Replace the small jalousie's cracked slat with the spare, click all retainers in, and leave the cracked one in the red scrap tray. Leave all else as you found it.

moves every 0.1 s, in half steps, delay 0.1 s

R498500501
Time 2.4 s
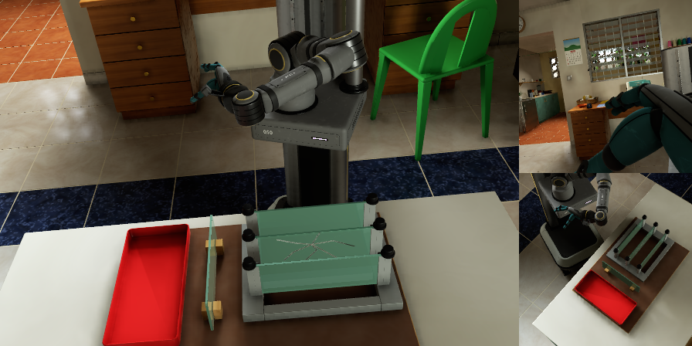C537 R452661552421542545528460587081t513490603i518589604m503590605e543651560

B505500500
B518500500
B535501500
B548501500
B553501500
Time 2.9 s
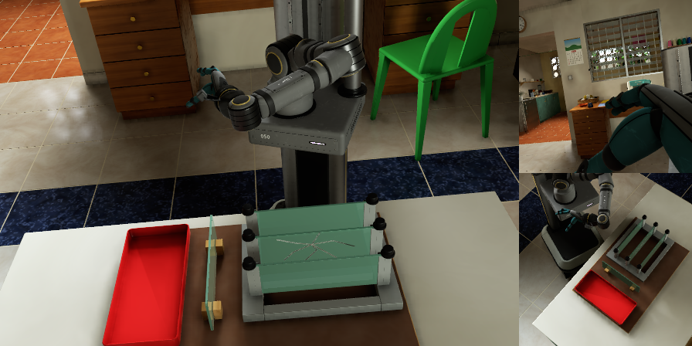C537 R448661541421541545528460587081t513490603i518589604m503590605e539652548

B551501500
B542501500
B526500500
hold
hold
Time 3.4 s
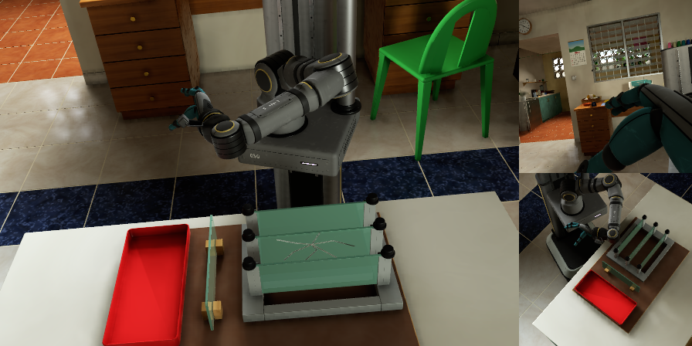C537 R443661525421541545528460587081t513490603i518589604m503590605e533651532

hold
hold
hold
hold
hold
hold
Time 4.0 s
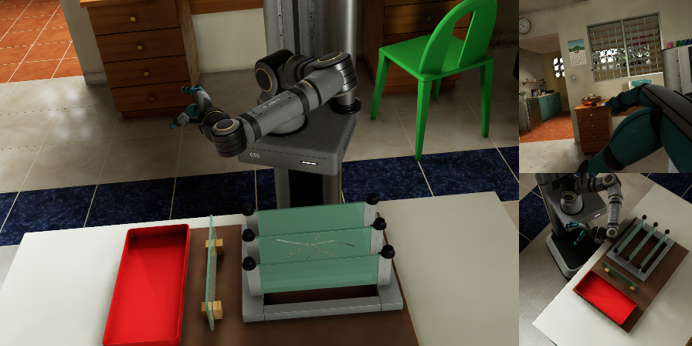C537 R443661525421541545528460587081t513490603i519589604m504590605e533652532

Ri501500500m501500500
Ri502500500
Rm502500500
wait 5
R499498498499498498500
R503492493498494497500
R508480486496488493500
R516468476494478490500e523478526
R524454467491468485500e531468540
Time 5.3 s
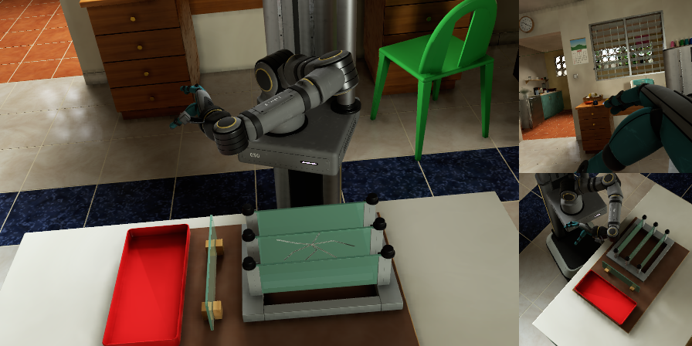C537 R444660523420544541524460589081t513490603i520589604m505590605e535649534

R533442462488460479500e536460553
R540430457487452475500e538450568
R544420457488442472500e537442581
R549412457489434469500e532436595
R550406458492426467500e523430608
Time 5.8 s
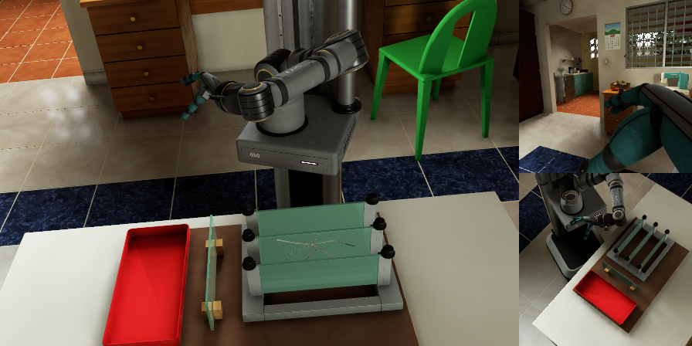C537 R451647514420559511488467594081t513490603i520589604m506590605e542639548

R548402464494420466500e509428616
R544404469499414468500
R536410471502410468500
R526420473506408471500
R513432471510406473500e434430612
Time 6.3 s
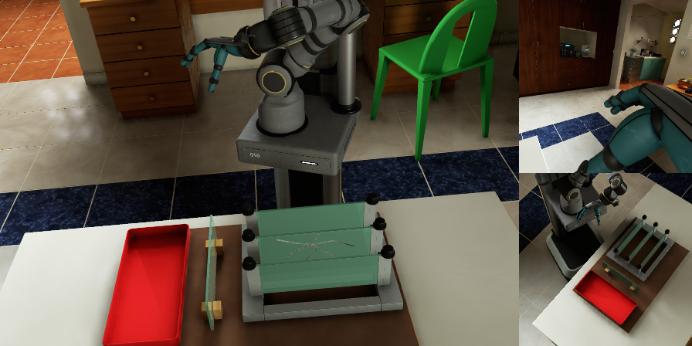C537 R462629506443575468432478570081t513490603i520589604m506590605e541624572

R502450464513404476500e416436597
R494470455516404481500e401442580
R488492442521406485500e392450558
R486516429523408491500e390458534
R488538418526412496500e390466510
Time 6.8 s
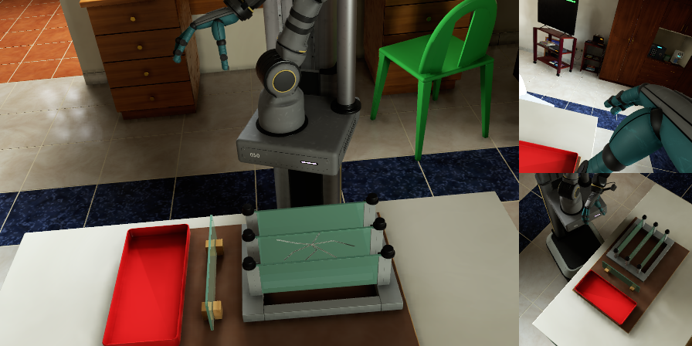C537 R463622495488587452401488503081t513490603i520589604m506590605e521613588

R495560410527414502500e398476489
R505576404529418506500e407484470
R517588401528422511500e421492454
R527596402528426516500e435498443
R536600408527432519500
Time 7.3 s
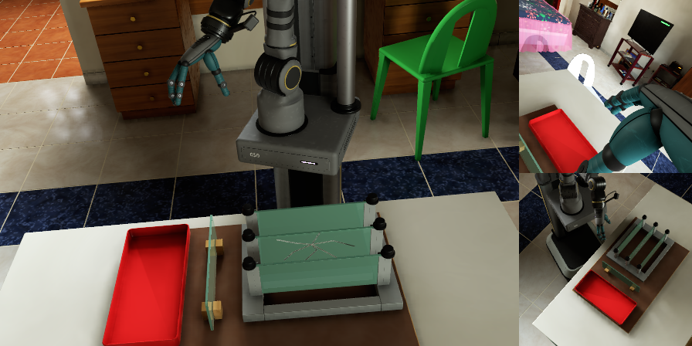C537 R465635479506595468413489451081t513490603i520589604m506590605e502609582

R541600417524436521500
R546596428522442522500
R545588438520448521500e488510444
R542578449517456520500e498510450
R538566458513462518500e505510457
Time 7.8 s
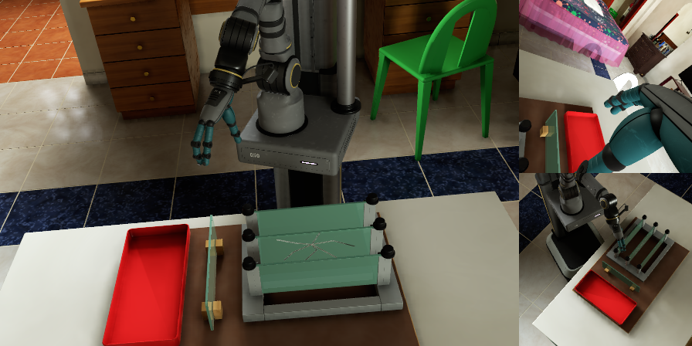C537 R473655464501599487443490418081t513490603i520589604m506590605e497611570

R533552469511470514500e505508466
R524538478507478512500
R516524488
R506510494502494503500
hold
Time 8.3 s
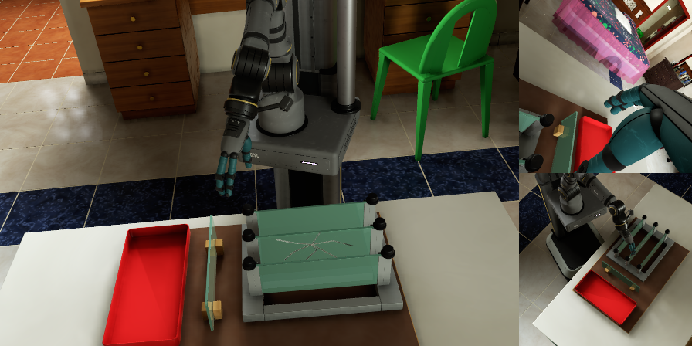C537 R479664459494600493460491409081t513490603i520589604m506590605e498612565

hold
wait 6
R497500499
R497510499e502510499
R497526499e502526499
R498546501e500542500
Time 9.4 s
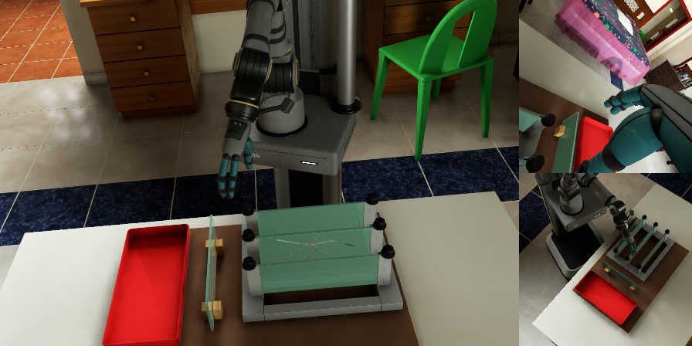C537 R479665458494600494460492409081t513490603i520589604m506590605e498613564

R498560501e500552500
R498562501e500556500
R498564501e500556500
R497556499e500556500
R497554499e500556500
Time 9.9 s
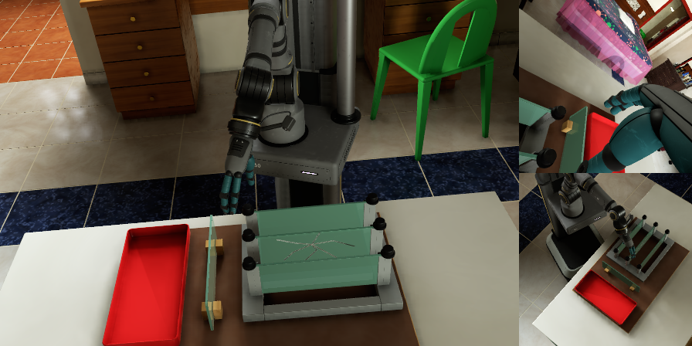C537 R479677459494600494460492409081t513490603i520589604m506590605e498624564

R497552499e500556500
R500548500e500556500
R498534501e501546502
hold
hold
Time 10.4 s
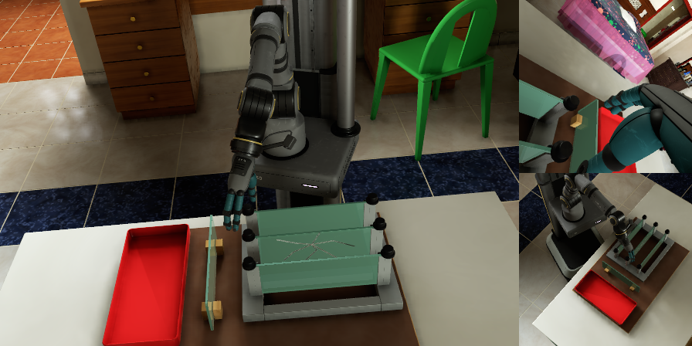C537 R479687459494600494460492409081t513490603i520589604m506590605e498634565

hold
hold
R505524501500498500500t500505501i500492501m500494500
R508546502t500511501i500486501m500489500
R509562504t500512501i500486501m500488500
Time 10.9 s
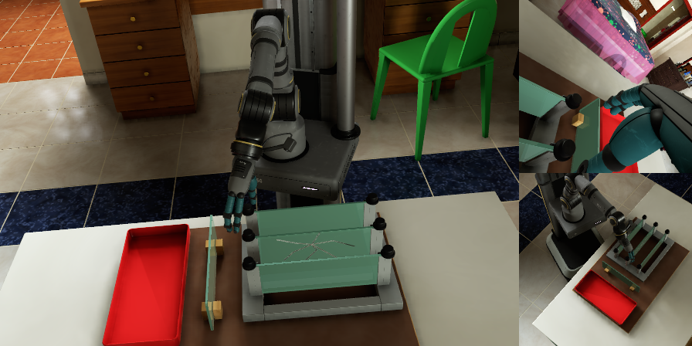C537 R480690459494600494461492408076t513494604i520581606m505584605e498635564

R508562502499498498500t500512500i500489500m500488500
R504554502t500511500i500489500m500488500
R501544502t500512500i500489500m500488500
R501528502t500512500i500490500m500488500
Rt500510500i500495500m500495500
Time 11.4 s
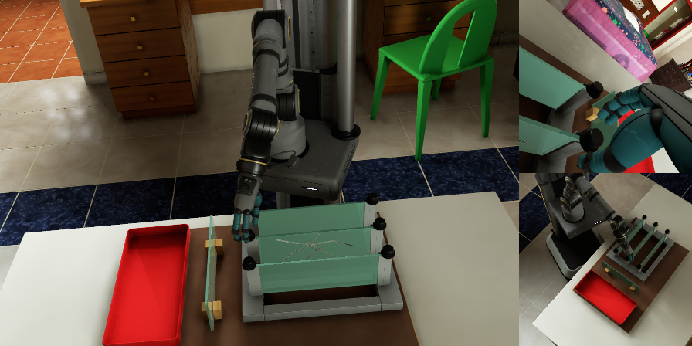C537 R481700459494600493462492408040t513512605i520564606m505566605e498635563

Rt500503500i500497500m500495500
R497500499t500503500i500496500m500495500
R497500499t500504500i500494500m500495500
Ri500494500m500495500
Rt500505500i500494500m500495500
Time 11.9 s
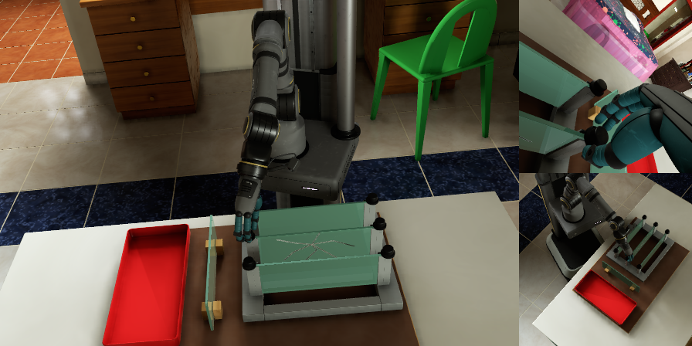C537 R481701459494600493462492408024t513520605i520556606m505557605e498635563

Rt500505500i500494500m500495500
Rt500505500i500494500m500495500
Rt500505500i500493500m500499500
Rt500505499i500498499
Rt500504500
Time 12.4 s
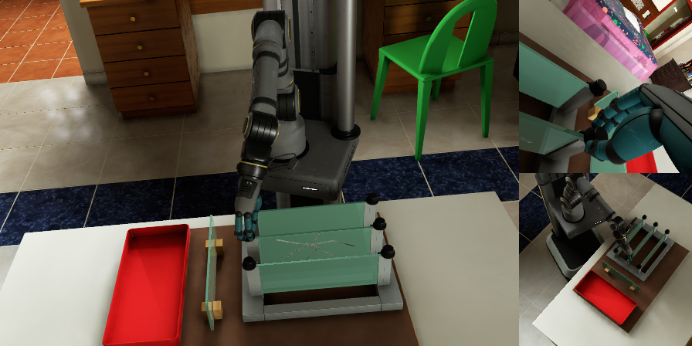C537 R481701459494600493462491408016t513525605i520550606m505555606e498635563

Rt500507498i499494498m500494498
Rt501513496i498490497m500491497
Rt502518493i498488496m499489495
hold
Rt501517494m499490496
R498498501
R498488501
R498480501
R498478501
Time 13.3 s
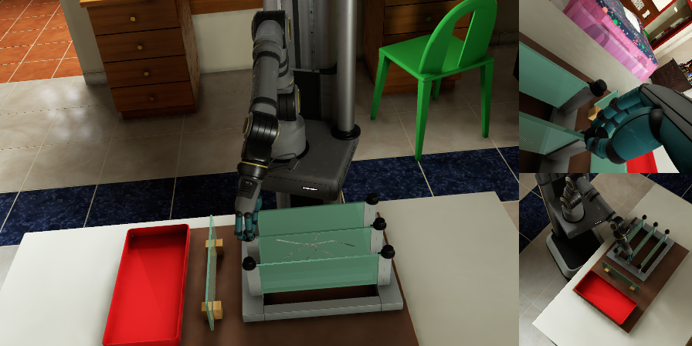C537 R481700459494600493462492408012t513527604i520548605m505553605e498635563

hold
hold
hold
hold
R503472501
R514446501498502497500
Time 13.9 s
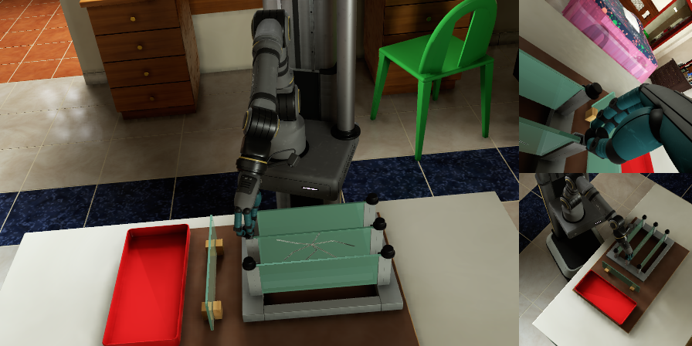C537 R481698459494600493462492408012t513527604i520548605m505553605e498635564

R547434497493506492500
R586446495489510486500
R616466491487514482500
R632484491488516479500
R638496489488516479500
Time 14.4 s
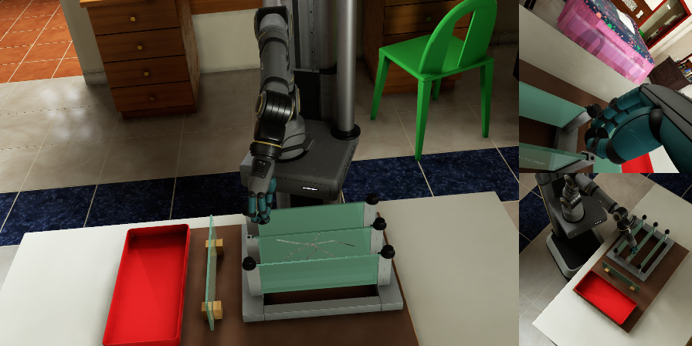C537 R498688458502599487454489412012t513527604i520548605m505553605e501634567

R641500490488514479500
R639500491485514479500
R639500491485514479500
R639500491485514479500
R640500488485514479500
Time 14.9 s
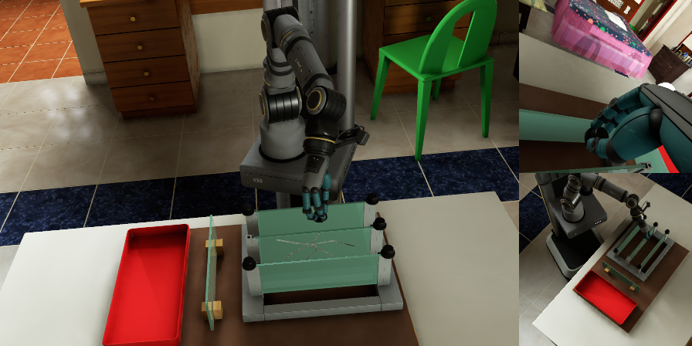C537 R527688456514596477444488418011t513527604i520548605m505553605e506635563

R641500490485514479500
R641500490485516479500
R639502491485516479500
R637510490485516479500
R628534488485514479500
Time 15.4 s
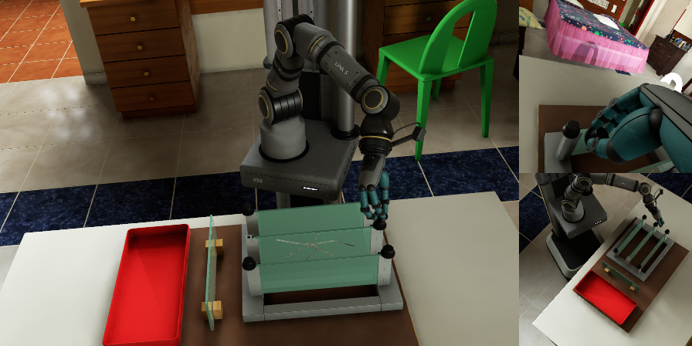C537 R553688453524591466435489425011t513527604i520548605m505553605e516640556

R613562486485514479500
R585596486486512480500
R557618487488512484500
R537632487491510485500
R527634486492510486500
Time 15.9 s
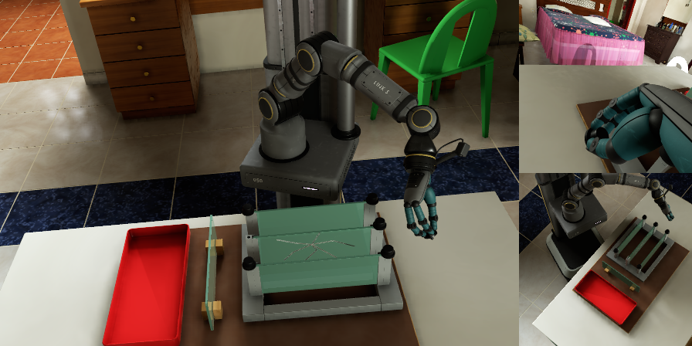C537 R573704450531584455426491433011t513527604i520548605m505553605e528649549

R524622486493508488500
R520602483492506491500
R516574481
R513550483
R508526486
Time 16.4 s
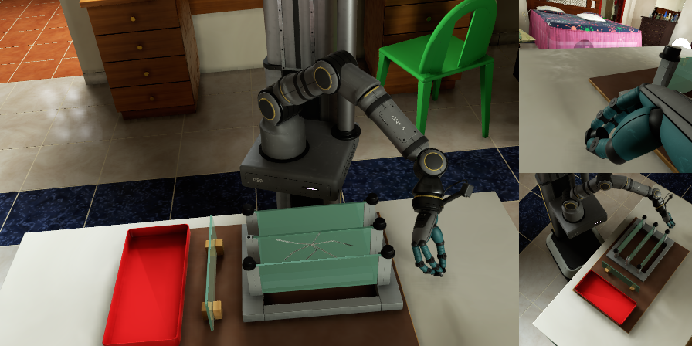C537 R578725447534579450423493437011t513527604i520548605m505553605e536660544

hold
hold
hold
hold
Rt500509498i499496499m500495498
Rt500501500i500499500m500499500
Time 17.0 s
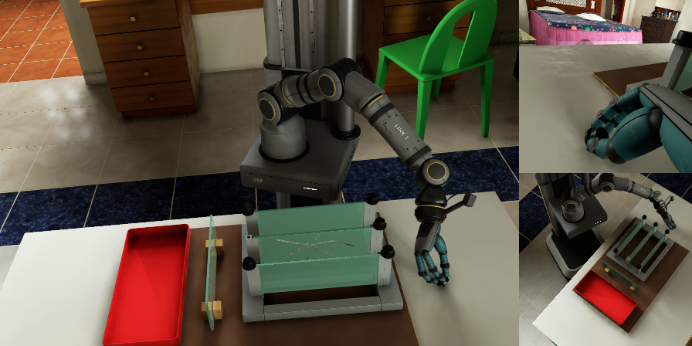C537 R579728446534579450423493437011t513527604i520548605m505553605e536661543

Rt500499500i500501500m500501500
R498500501t500499500i500502500m500502500
Rt500499500i500503500m500502500
Rt500498500i500503500m500503500
Rt501496500i500508500m500504500
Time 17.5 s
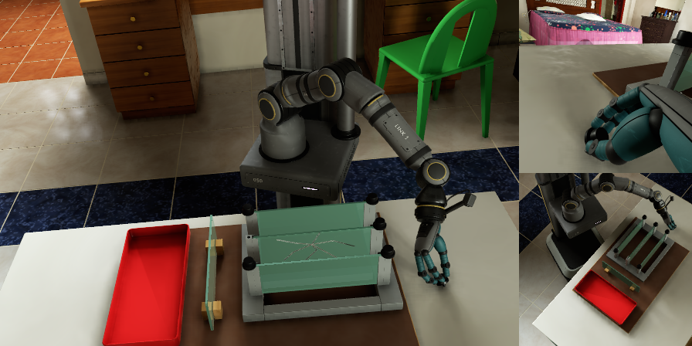C537 R579728446534579450423493437017t512524605i521550606m505556606e537661543

Rt500497500
Rm501500500
hold
R494488506t500497500i499503500m500501500
R487470517503500501500
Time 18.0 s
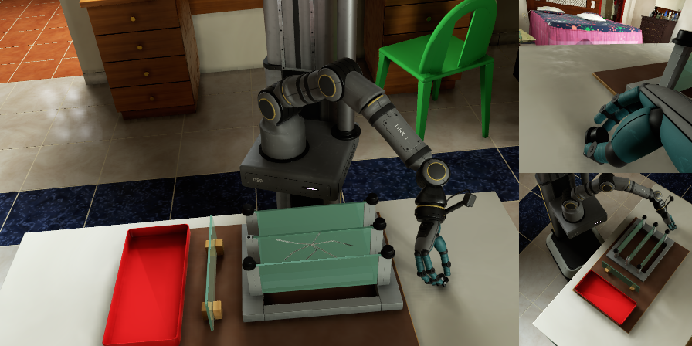C537 R579728446534579450423493437025t512521605i520558606m506558606e536661543

R479446527505496504500
R475424532510490513500
R473412533515484521500
R475404532519480528500
R475402532521478532500
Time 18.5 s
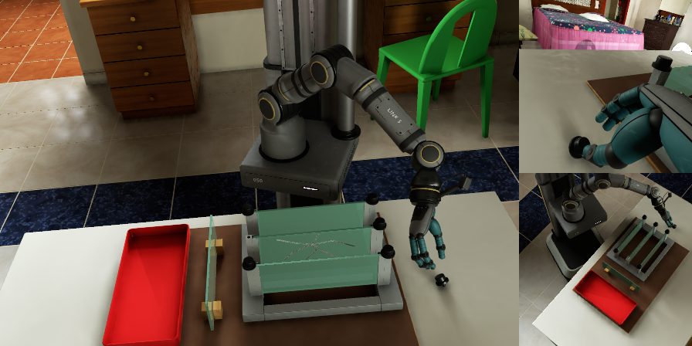C537 R575716451531584456427491432029t512518605i520560606m505560606e530651548

R475400529523476531500
R474402527524476532500
R472406526524476532500
R462418525522476533500
R449432524522476533500
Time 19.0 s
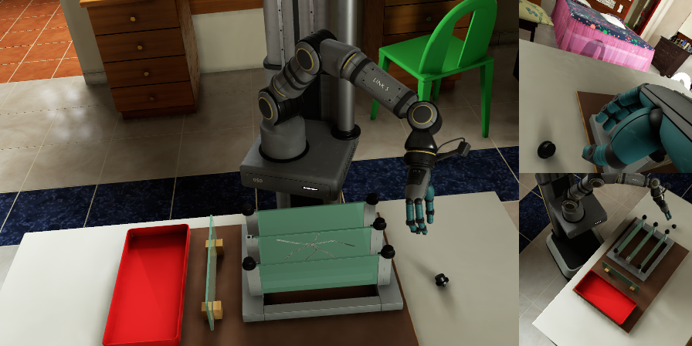C537 R570697458517595474442488420029t512518605i520560606m505560606e523645552

R432454520522476533500
R418474514523478531500
R413492510521480527500
R422500507516484523500
R445504505511490514500
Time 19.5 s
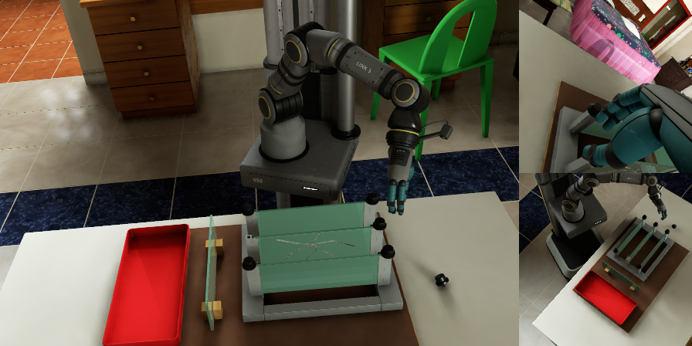C537 R555690462498599490458490410029t512518605i520560606m505560606e517641555

R469502502505494509500
hold
hold
hold
hold
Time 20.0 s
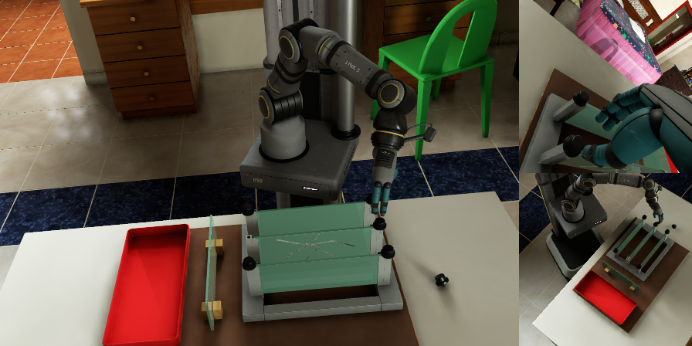C537 R549690462493600493462491408029t512518605i520560606m505560606e515640555

R499518498
R499536498
R499548498502500499500
R497546499
R497540499
R497532499
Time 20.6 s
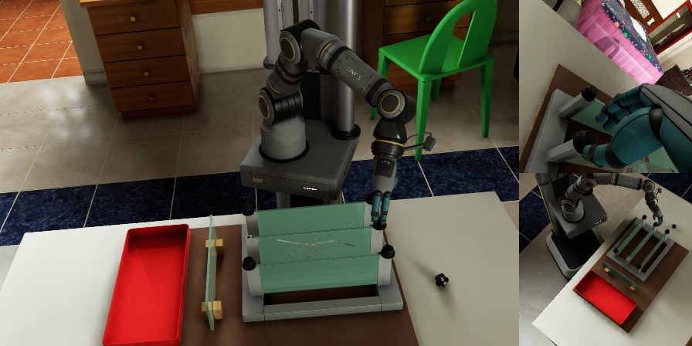C537 R550697462494600494462492408029t512518605i520560606m505560606e516641554

R497520499
hold
hold
R498500501t500504500i500497500m500496500
Rt500507500i500494500m500494500
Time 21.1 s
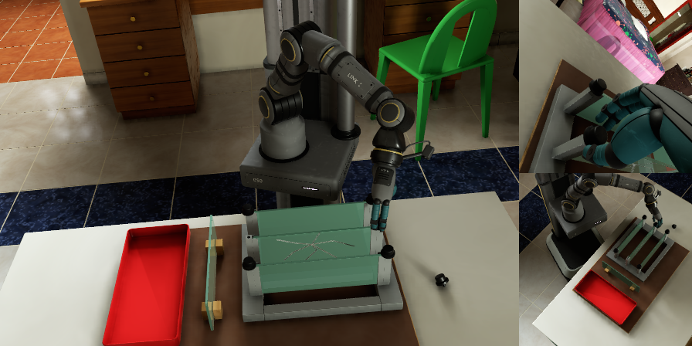C537 R549701462494600494462492408029t512518605i520560606m505560606e516641554

hold
Rt500506500i500494500m500494500
Rt500505500i500494500m500499500
Rt500506500i500494500m500499499
Rt500504499i500498499m500496498
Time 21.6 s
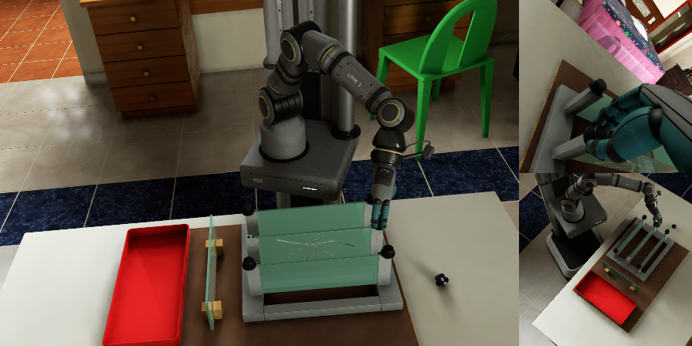C537 R550701462494600494462492408015t512526605i520552606m505555606e516641554

Rt501510497i499495498m500492497
Rt501513495i499493497m500491497
hold
R498498501
R498488501
R498480501
R498478501t501513496m500491497
Rt502514495
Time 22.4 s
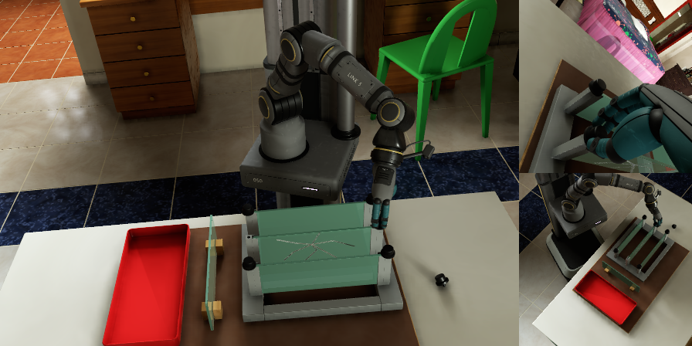C537 R550699462494600494462492408014t513527604i520551605m505554606e516641554

hold
Rt502515495
hold
hold
R502470499498502497500
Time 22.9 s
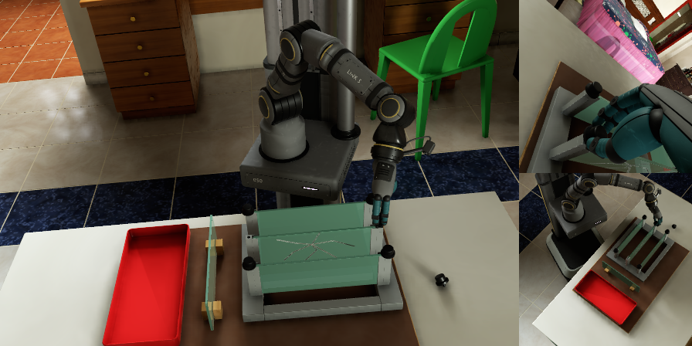C537 R550698462494600494462492408013t513527604i520551605m506554606e516641554

R513444502496504493500
R541434506489512486500
R569448510484518477500
R589480512480524470500
R591508511477526465500i498493498m499490496
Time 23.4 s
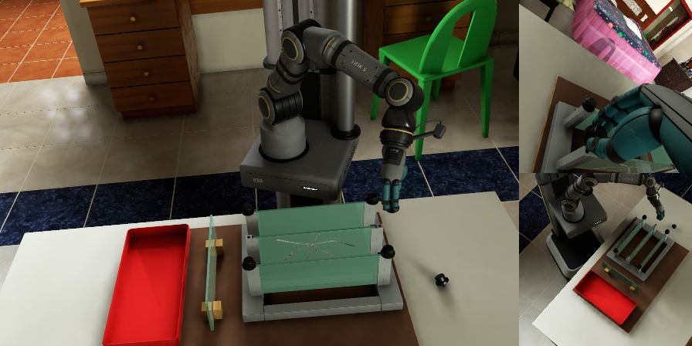C537 R561689463506599485451489413013t513527604i520551605m506554606e518641555

R576542510477526465500t501517494i498492497
R561570508474526464500
R544596506475524466500
R531614505474524464500
R521626504477526465500e531520489
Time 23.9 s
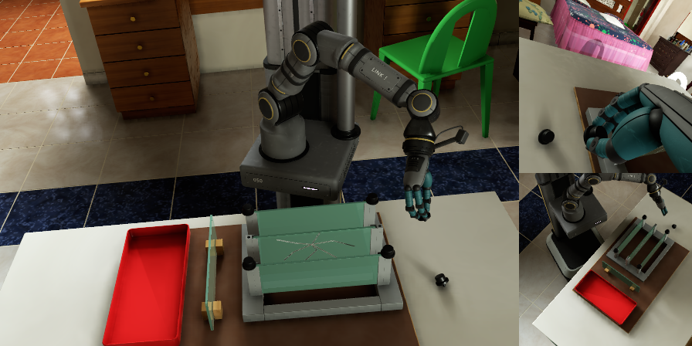C537 R573705464524590465434489426013t513527604i520551605m505553606e524643556

R518628503477526465500e536528483
R518616499480522470500t501515495i499494498m500491496
R517600494484516477500t500512496i499495498m500493497
R516574488491510485500
R512550486
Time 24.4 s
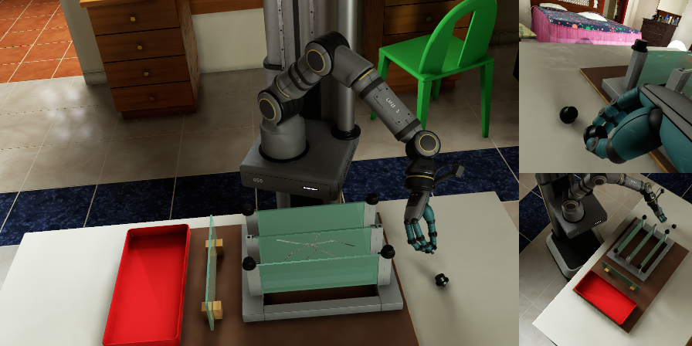C537 R577726462533581451423493436013t513527604i520551605m505553606e532650552

R507526489
R503512493
hold
R499500498
Rt501514496m500492497
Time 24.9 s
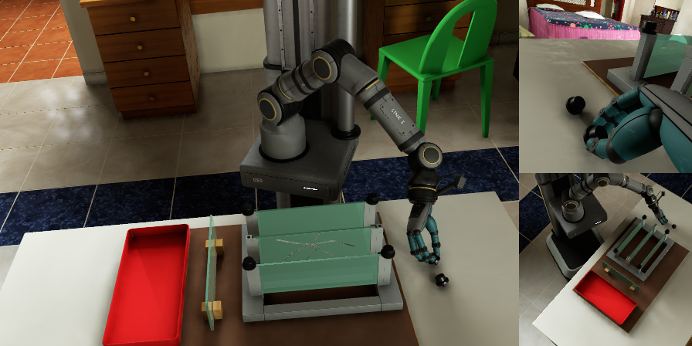C537 R578728461534580451423494436014t513527604i520552605m505554606e534652550

Ri499494499
Rt500507498i500497499m500496498
Rt499500500i500500499m499500500
Rt500499500i500501500m500501500
Rt500498500i500502500m500502500
Rt500498500i500502500m500502500
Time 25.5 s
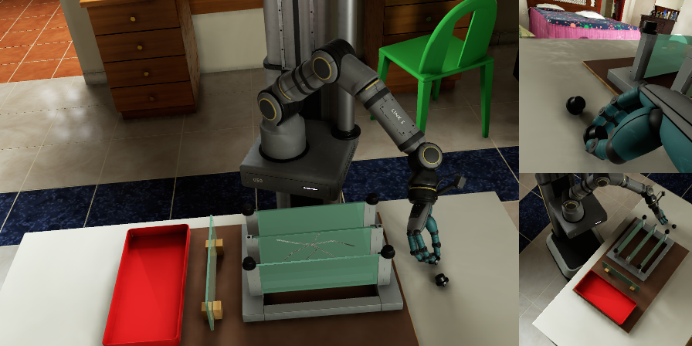C537 R578728461534580451423494436017t513525605i520553605m505555606e534652550

Rt500497500i500503500m500503500
Rt500497500m500503500
hold
Ri500501500m500501500
Ri500501500
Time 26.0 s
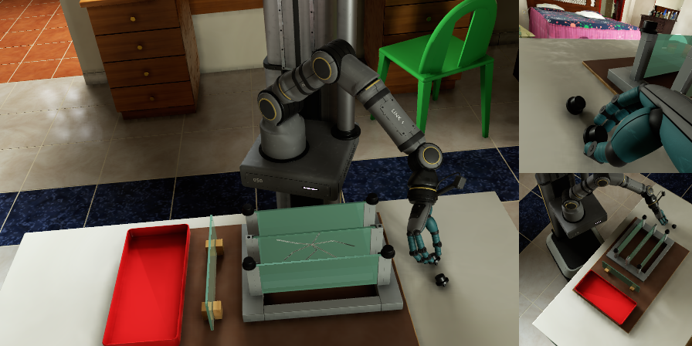C537 R578729461534580451423494436023t513521605i520556605m505558606e534652550

R494486506t500497500i500504500m500502500
R485466518
R476436522500494500500
R469404519500484500500
R466380506500476500500
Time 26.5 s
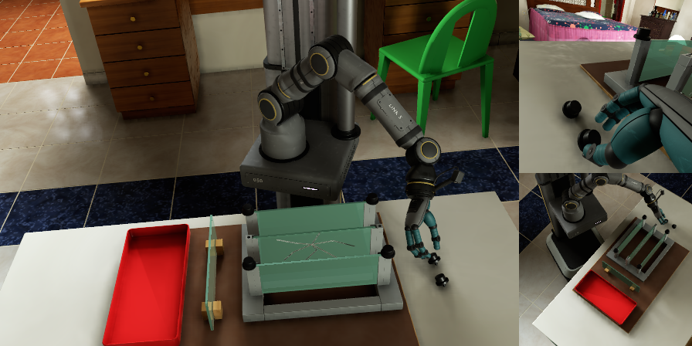C537 R576723464535580451424494435029t513519605i520560605m505560606e529647554

R464364498500470500500
R458362492500464500500t500506500i500496501m500494500
R447364490500460500500
R424386490501456502500i500495500
R399418491501454502500t500505499i499497499m500497499
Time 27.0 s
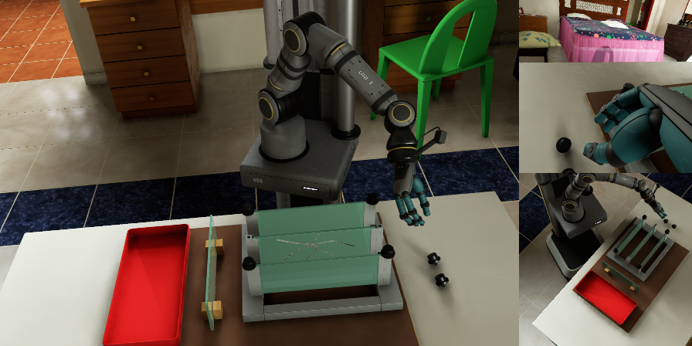C537 R567694463546580463444494418019t513524605i520556606m505555606e513636564

R385452492501454502500t500501500m500499500
R385474492498460501500i500499500
R394488491498464501500
R400494493498468501500
R397498492498468501500
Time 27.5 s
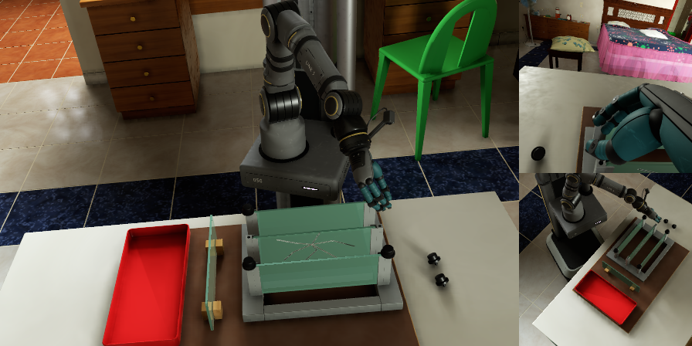C537 R547688462554581476466494406017t513525605i520554605m505554606e503633571

R394500491500466500500
R387504491500464500500
R380514490499462498500
R384522493497466499500
R401526494497472499500
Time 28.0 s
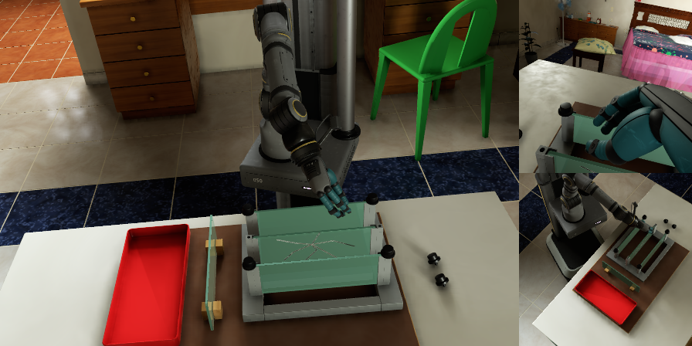C537 R523690461558581490491494401017t513525605i520554605m505554606e497634567

R432522496
R464514498500490500500
hold
hold
hold
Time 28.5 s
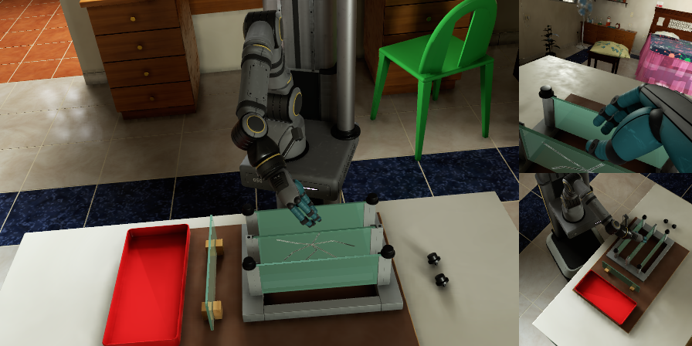C537 R514693460559581495500494400017t513525605i520554605m505554606e493635564

hold
R498524501500502500500
R498546501499502498500
R497562499e482508485
R497560499
R497552499
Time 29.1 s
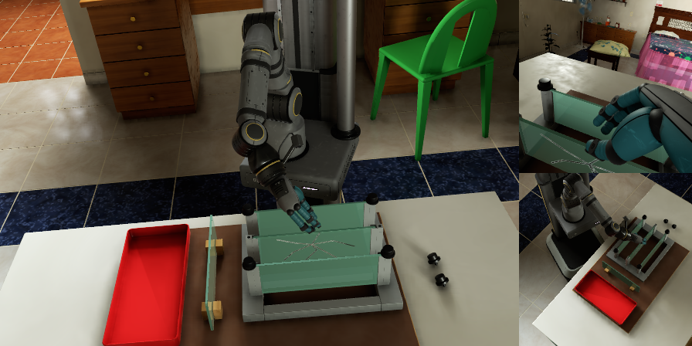C537 R514701460560580494499493400017t513525605i520554605m505554606e491636561

R498544501
R498530501
hold
hold
R500502500t500503500i500497500m500496500
